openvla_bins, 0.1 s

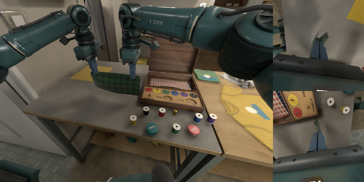R -15 -69 450, 1 76 65, -21 64 -74, 2. L -195 -94 485, 0 76 65, 22 -63 74, 2. Base. Head 12 38. Camera 389, 0 -79 -61

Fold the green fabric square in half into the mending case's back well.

128 128 128 128 128 128 3 128 128 128 128 128 128 1 128 128 128 128 128
